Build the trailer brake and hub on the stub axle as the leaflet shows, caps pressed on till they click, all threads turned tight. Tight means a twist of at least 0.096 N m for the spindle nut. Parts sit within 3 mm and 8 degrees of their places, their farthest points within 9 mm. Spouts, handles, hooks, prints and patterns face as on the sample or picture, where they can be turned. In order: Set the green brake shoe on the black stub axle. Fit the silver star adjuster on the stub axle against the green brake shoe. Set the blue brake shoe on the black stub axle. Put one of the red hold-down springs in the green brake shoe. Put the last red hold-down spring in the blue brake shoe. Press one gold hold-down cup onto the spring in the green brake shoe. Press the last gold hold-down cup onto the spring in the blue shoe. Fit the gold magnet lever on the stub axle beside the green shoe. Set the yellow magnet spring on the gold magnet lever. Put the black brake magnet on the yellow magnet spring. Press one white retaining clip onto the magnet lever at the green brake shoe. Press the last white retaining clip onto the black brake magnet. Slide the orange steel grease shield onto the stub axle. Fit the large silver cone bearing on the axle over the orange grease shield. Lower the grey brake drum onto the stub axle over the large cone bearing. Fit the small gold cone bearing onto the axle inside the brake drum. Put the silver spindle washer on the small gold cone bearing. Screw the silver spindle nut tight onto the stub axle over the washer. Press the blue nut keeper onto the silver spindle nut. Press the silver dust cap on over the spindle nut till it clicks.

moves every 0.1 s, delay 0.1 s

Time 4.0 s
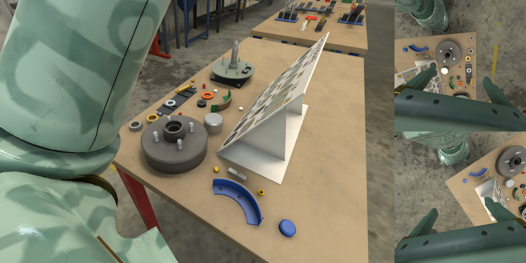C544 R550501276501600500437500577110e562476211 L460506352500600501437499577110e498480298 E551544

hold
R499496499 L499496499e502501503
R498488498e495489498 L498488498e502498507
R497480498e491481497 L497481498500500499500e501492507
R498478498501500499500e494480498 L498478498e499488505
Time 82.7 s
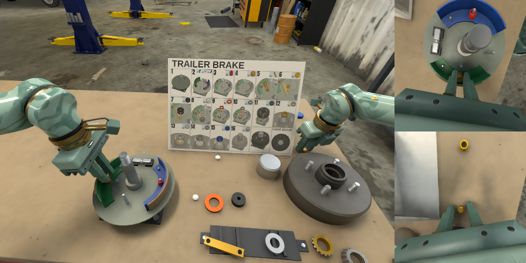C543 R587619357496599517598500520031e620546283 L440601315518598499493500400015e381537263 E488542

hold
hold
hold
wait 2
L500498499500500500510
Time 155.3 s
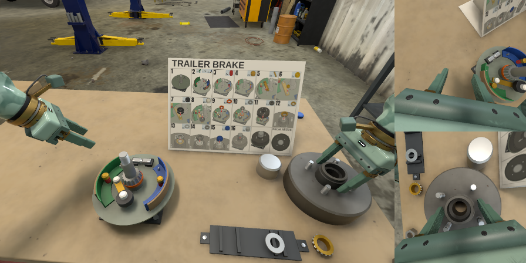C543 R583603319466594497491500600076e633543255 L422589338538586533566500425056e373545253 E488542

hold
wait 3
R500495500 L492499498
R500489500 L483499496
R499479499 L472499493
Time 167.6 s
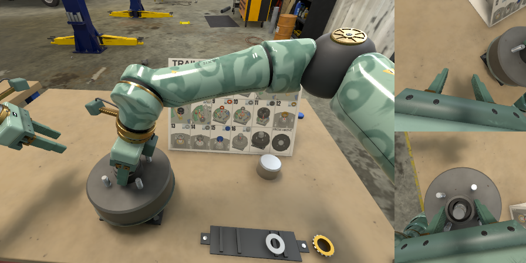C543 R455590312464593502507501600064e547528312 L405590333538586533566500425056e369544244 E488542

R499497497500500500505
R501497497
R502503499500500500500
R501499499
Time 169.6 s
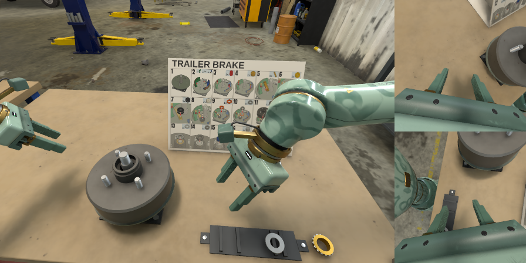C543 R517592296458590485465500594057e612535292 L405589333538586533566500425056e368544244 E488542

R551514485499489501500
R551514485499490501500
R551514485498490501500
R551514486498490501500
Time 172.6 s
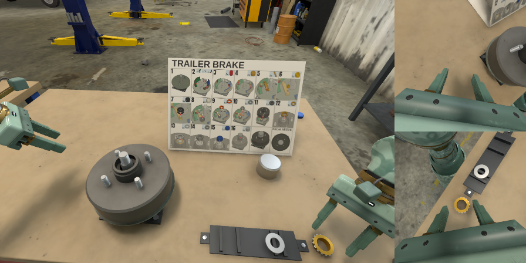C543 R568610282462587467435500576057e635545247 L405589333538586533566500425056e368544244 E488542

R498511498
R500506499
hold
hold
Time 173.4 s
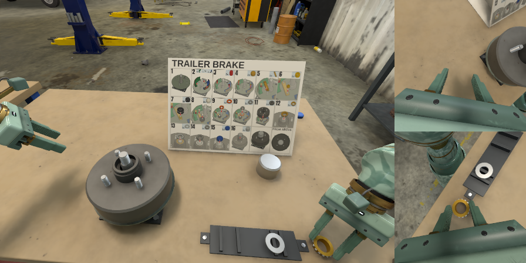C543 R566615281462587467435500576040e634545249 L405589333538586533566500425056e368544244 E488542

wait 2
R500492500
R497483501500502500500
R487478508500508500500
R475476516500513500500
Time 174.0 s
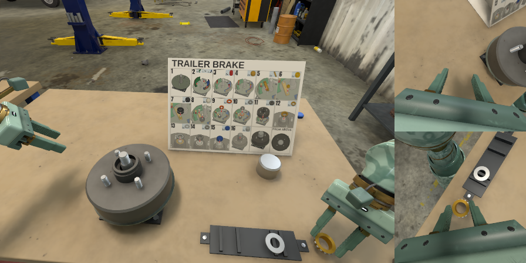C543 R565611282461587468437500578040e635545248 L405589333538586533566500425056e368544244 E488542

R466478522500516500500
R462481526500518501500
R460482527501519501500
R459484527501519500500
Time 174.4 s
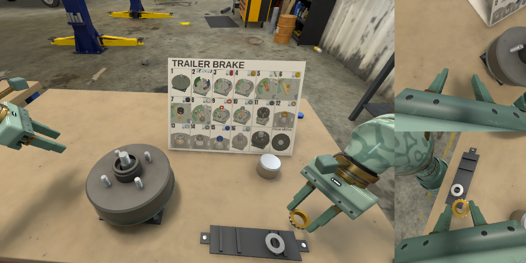C543 R550601292455587479458501591040e632543258 L405589333538586533566500425056e368544244 E488542

R458484526500518500500e485487539
R458484525500518501500e481485538
R458484524501519501500
R457483523501519501500
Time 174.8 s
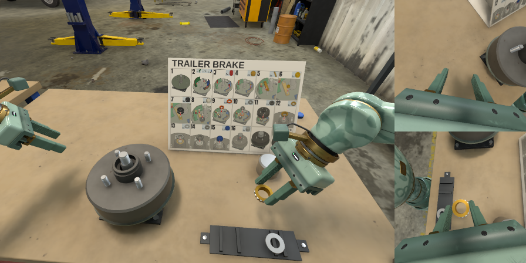C543 R529593304450587494489501599040e622536279 L405589333538586533566500425056e368544244 E488542

R456483521501519500500
R455483519501519500500
R455481517501519501500
R454480514501518501500
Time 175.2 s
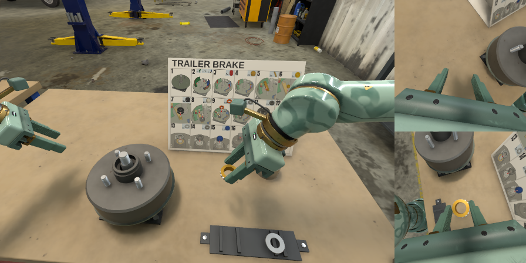C543 R511587311450587506513501599040e612532292 L405589333538586533566500425056e368544244 E488542

R453480510501518500500
R453480507501519500500e449477525
R453479502501519500500
R453479497501518501500
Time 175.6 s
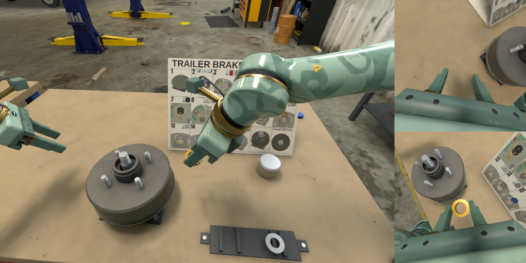C543 R491578315454587520541501591040e591524304 L405589333538586533566500425056e368544244 E488542

R453479493501518501500
R454480491501518500500
R456483491501517500500
R461488491501515501500
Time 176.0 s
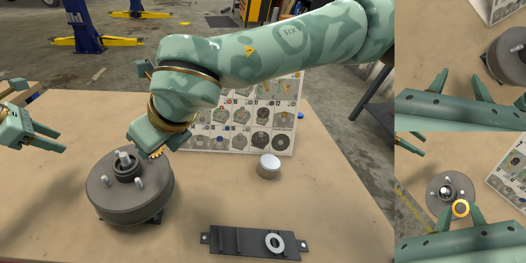C543 R470570312461586532564500577040e565514309 L405589333538586533566500425056e368544244 E488542

R472497494501512501500
R484503497501507500500
R494503498500503500500
R499501499
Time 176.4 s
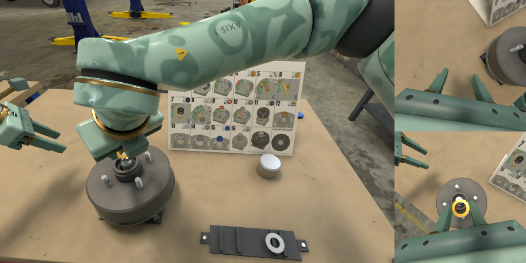C543 R459569309467586538575500566040e547511308 L405589333538586533566500425056e368544244 E488542

hold
hold
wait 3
R497500502
R494502505
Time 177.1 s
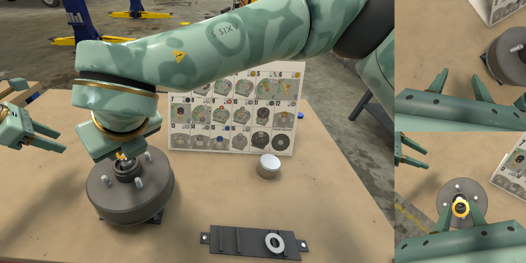C543 R459570310466586538575500566040e547511308 L405589333538586533566500425056e368544244 E488542

R491503508501500501500
R490503509
R494506505
R498508501
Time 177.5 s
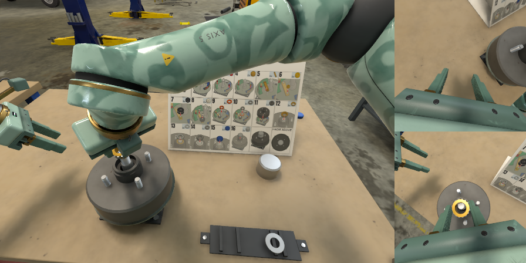C543 R455571313466586539575500566040e544513308 L405589333538586533566500425056e368544244 E488542

R500512499
R501515499
R501516500
R500514500
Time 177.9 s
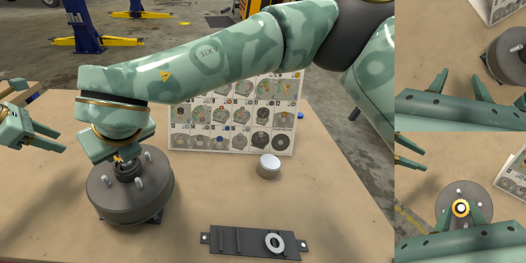C543 R455577313466586539575500566040e543517309 L405589333538586533566500425056e368544244 E488542

R500512499
R500509499
hold
hold
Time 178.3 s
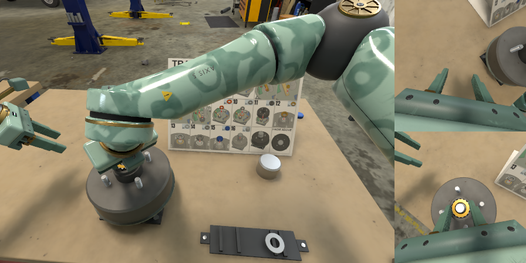C543 R455582313466586539575500566040e542519310 L405589333538586533566500425056e368544244 E488542

hold
R501500500500500499510
R501499500500500500509
R500494499
R500491499
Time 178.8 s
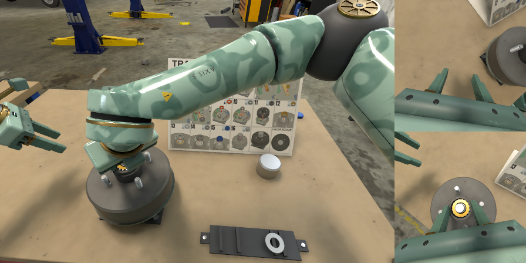C543 R455582313466586539575500566049e543519310 L405589333538586533566500425056e368544244 E488542

R500493499
R500498500
R500504500
R500508500
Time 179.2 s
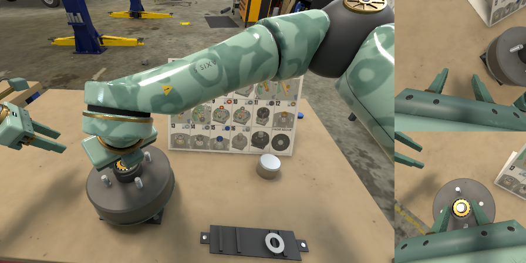C543 R455580313465586539575501566049e543518310 L405589333538586533566500425056e368544244 E488542

R500506499
hold
hold
hold
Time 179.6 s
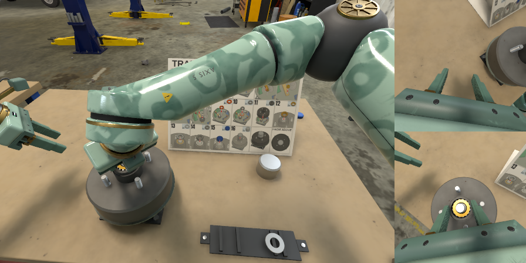C543 R455582313465585539575501566049e542519310 L405589333538586533566500425056e368544244 E488542

hold
R501497500 L500497500
R501491499e500492497 L500491499e501496499
R501484499501500500500e500488495 L501483499e503490498
R500478498e501485495 L501477498e504484498
R501474498e502484495 L500474498e504482499
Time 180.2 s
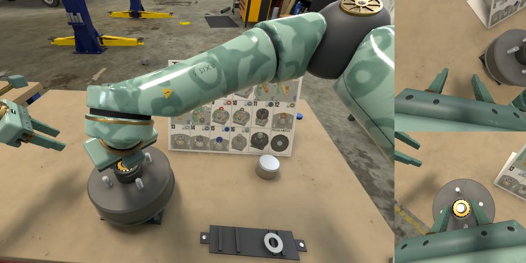C543 R455581315465585539575500566049e543518310 L405588335538586533566500425056e369544246 E488542

R501478500e502486495 L500478500e504484499
R500482500e501486495 L501482500e504484499
R500483500e501486495 L500483500e504484498
R500480499e501484495 L500480499e504482498
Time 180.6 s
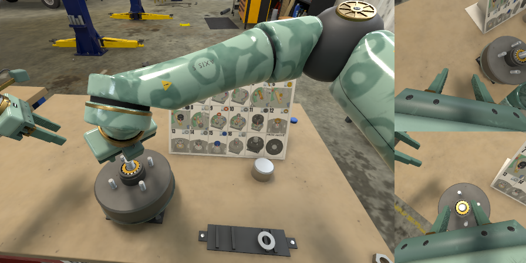C543 R454580318465585539575500566049e543520311 L404586338538586533566500425056e370545249 E488542

R501480499e501484495 L500480499e504481499
R501482500e501485495 L501481500e504482499
R500483500e500485496 L500483500e504483499
R500481500e500485496 L500482500e504482499
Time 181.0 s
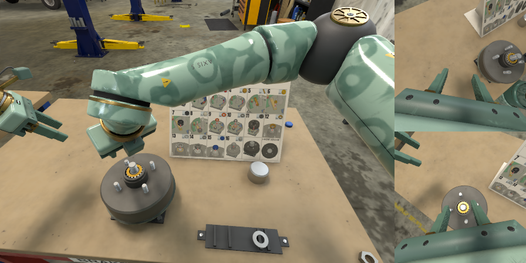C543 R453580321465585539575500566049e543522313 L403587341538586533566500424056e371546252 E488542

R500481499e500485496 L500481500e504481499
R501483500e500486496 L500483500e504482500
R500489500e500489497 L500489500e504485499
R500495500499500500500e500497499 L500495500
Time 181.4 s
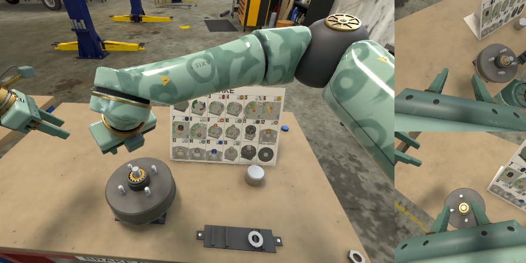C543 R452581324466585539575500566049e543524314 L402588344538586533566500424056e372547255 E488542

hold
hold
hold
hold
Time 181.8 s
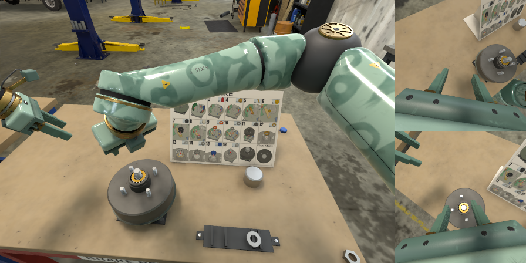C543 R452583325466586539575501566049e543526315 L402590345538586533566500425056e373548255 E488542

R507503497500500499500
R515509494498500498500
R527517490496500497500
R537524486495500496500
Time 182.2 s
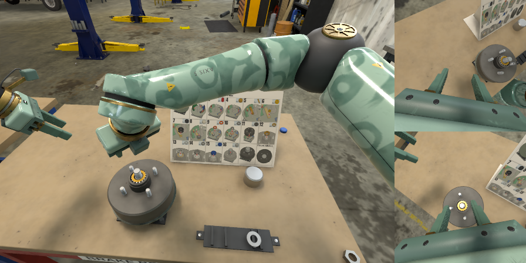C543 R457585324467587537575500566049e548528316 L402589345538586533566500425056e373548255 E488542

R543528484494500495500
R545529483494500494506
R545530482493501494500
R545530482493501494500
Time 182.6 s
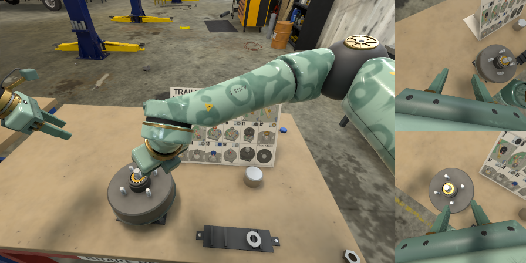C543 R476598317474592529575500566055e561533317 L402589345538586533566500425056e372548255 E488542

R546530482493500494500
R546530483493500494500
R546530482494500494500
R546529482494500494500
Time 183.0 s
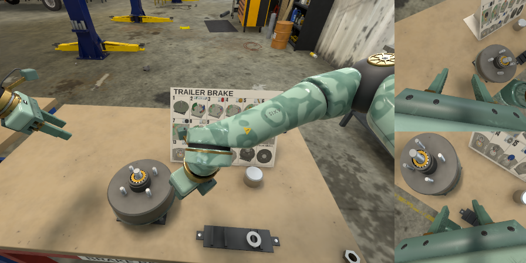C543 R493610311481596521575501566055e572538316 L402589345538586533566500425056e372548255 E488542

R545530482493500494500e528508492
R545530483493500494500e527509490
R545529483494500494500
R545529483494500494500
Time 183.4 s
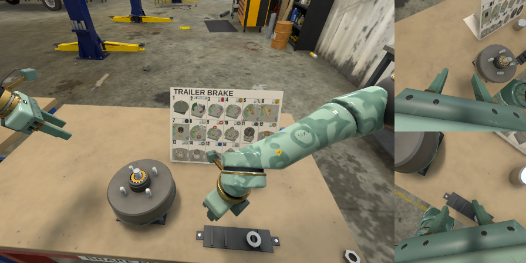C543 R513624303489599512575500566055e585543312 L402589345538586533566500425056e372548255 E488542

R543528484494500494500
R539525485494500495500
R529518488496500496500 L500500500
R519511492498500497500
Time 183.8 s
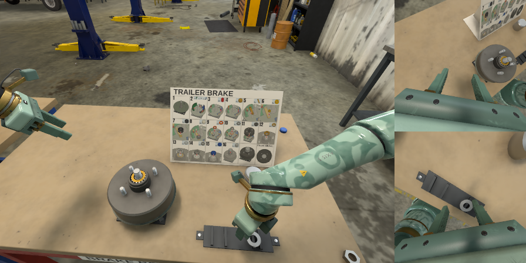C543 R534638296498600502575500566055e599549305 L402589345538586533566500425056e372548255 E488542

R509505496
hold
R500500500
hold
hold
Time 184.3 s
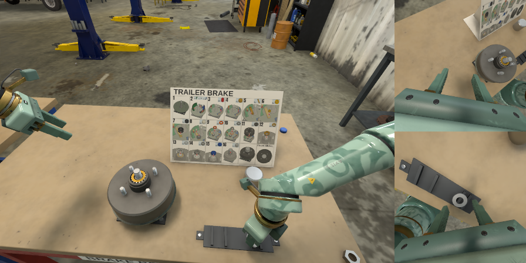C543 R537640295500600501575499566055e600550304 L402590345538586533566500425056e372548256 E488542

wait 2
R500504500
R500508500499500500500
R500512499
R499515499
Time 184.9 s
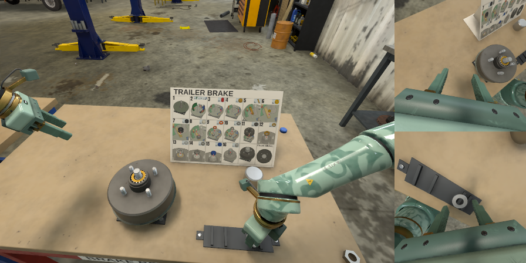C543 R537642295500600500575500566055e599552304 L402590345538586533566500425056e372548256 E488542

R499514500
R500510500
hold
R500501499
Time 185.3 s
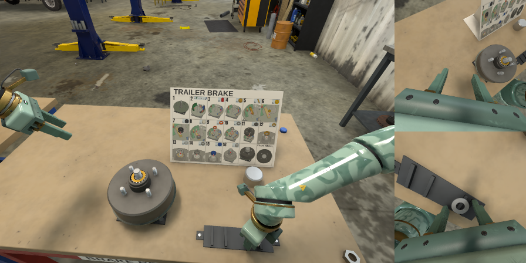C543 R537648295500600500575500566055e598555304 L402590345538586533566500425056e372548256 E488542

R500500500500500500479
hold
hold
hold
